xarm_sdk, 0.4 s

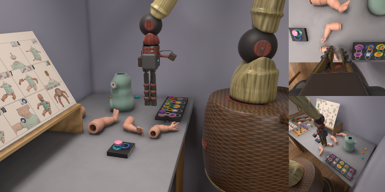R 400 -53 124, -1 2 -100, -26 -97 -1, 25. Base. Camera 460 936 437, -3 -96 -29, -100 4 -1
arm.set_servo_cartesian([400.4, -52.7, 123.8, -179.2, 0.6, -15.2])
arm.set_gripper_position(158)
base.move(0.0, 0.0, 0.0)

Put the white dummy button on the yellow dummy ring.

arm.set_servo_cartesian([360.6, -149.1, 120.1, -180.0, 0.5, -15.0])
arm.set_gripper_position(98)
base.move(-0.1, -0.2, 0.0)
